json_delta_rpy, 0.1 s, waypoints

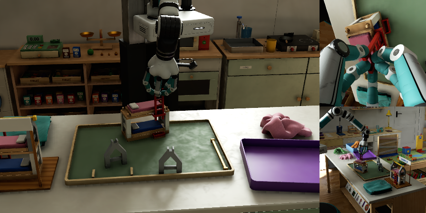R 532 -228 194, -29 1 -96, 26 -96 -9, 23, tips 0 -23 146, 11 -4 142, 6 10 142, -14 19 147, -11 -4 141. Base. Camera 1607 -716 703, -82 37 -43, 41 91 0

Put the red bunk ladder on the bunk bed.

{"arm": {"position": {"x": 0.2, "y": -0.6, "z": -39.4}, "rotation": {"roll": 0.1, "pitch": 0.8, "yaw": 0.6}, "grip": 0.05, "thumb": {"thumb_x": 1.0, "thumb_y": 9.5, "thumb_z": -4.6}, "index": {"index_x": -0.5, "index_y": 0.5, "index_z": -0.3}, "middle": {"middle_x": 0.4, "middle_y": -0.7, "middle_z": -0.6}, "ring": {"ring_x": 5.6, "ring_y": -12.9, "ring_z": -6.4}, "little": {"little_x": 0.2, "little_y": 0.6, "little_z": -0.8}}, "base": {"forward": -0.1, "left": 0.0, "turn_left": 0.0}}
